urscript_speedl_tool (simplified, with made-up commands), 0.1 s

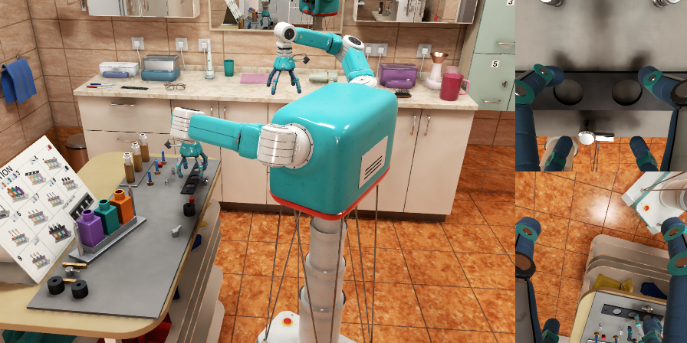R 106 548 1760, 0 100 0, -59 0 -81, 126, tips 0 -73 123, 72 0 123, 0 72 123, -72 0 123. L -246 814 1544, 0 100 0, -63 0 78, 88, tips 0 51 123, 51 0 123, 0 -50 123, -51 0 123. Base. Camera 868, 0 47 88, 100 0 0

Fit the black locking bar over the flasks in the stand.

right: speedl(in_tool([0.000, 0.000, 0.000, 0.00, 0.00, 0.00]), a=5)
right: rq_move(0)
right: set_thumb([0.000, 0.000, 0.000])
right: set_index([0.000, 0.000, 0.000])
right: set_middle([0.000, 0.000, 0.000])
right: set_ring([0.000, 0.000, 0.000])
left: speedl(in_tool([0.006, -0.003, 0.079, 0.00, 0.00, 0.00]), a=5)
left: rq_move(77)
left: set_thumb([0.000, 0.000, 0.000])
left: set_index([0.000, 0.000, 0.000])
left: set_middle([0.000, 0.000, 0.000])
left: set_ring([0.000, 0.000, 0.000])
set_base([0.000, 0.000, 0.00])
